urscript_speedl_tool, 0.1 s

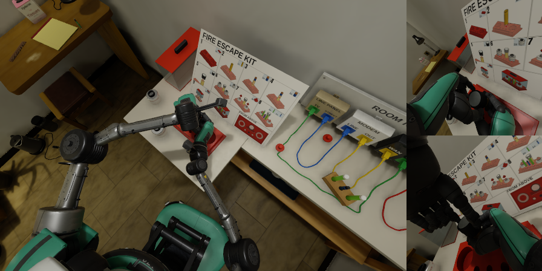R -122 667 322, -52 28 81, 84 -1 54, 3, tips 18 34 122, 19 56 123, 6 47 62, -10 43 56, -22 42 51. L -114 619 309, 1 100 0, 30 0 -95, 31, tips 15 -15 124, 15 -78 125, 7 -44 74, -10 -41 66, -21 -39 59. Base. Camera 754, -12 94 33, 99 13 0

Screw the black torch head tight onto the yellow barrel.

speedl(in_tool([0.000, 0.000, 0.000, 0.00, 0.00, 0.00]), a=5) # right
rq_move(255) # right
set_thumb([0.000, 0.000, 0.000]) # right
set_index([0.000, 0.000, 0.000]) # right
set_middle([0.000, 0.000, 0.000]) # right
set_ring([0.000, 0.000, 0.000]) # right
set_little([0.000, 0.000, 0.000]) # right
speedl(in_tool([0.000, 0.012, 0.001, 0.02, -0.03, -0.11]), a=5) # left
rq_move(189) # left
set_thumb([0.000, 0.000, 0.000]) # left
set_index([0.000, 0.016, 0.000]) # left
set_middle([0.000, 0.000, 0.000]) # left
set_ring([0.000, 0.000, 0.000]) # left
set_little([0.000, 0.000, 0.000]) # left
set_base([0.000, 0.000, 0.00])
